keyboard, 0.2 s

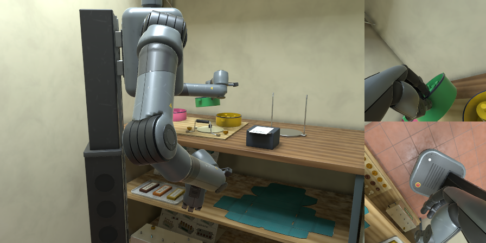R 47 493 1036, 0 36 93, -24 91 -34, 35, tips 17 21 124, 26 72 125, 6 73 124, -15 73 121. L 163 237 1722, -11 87 49, 18 50 -85, 0, tips 17 -40 122, 24 -57 125, 6 -55 125, -14 -62 120. Base. Camera 1244, 0 21 98, 100 1 0

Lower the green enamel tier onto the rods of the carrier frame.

R> x1 L> d26 r18 s17 e8
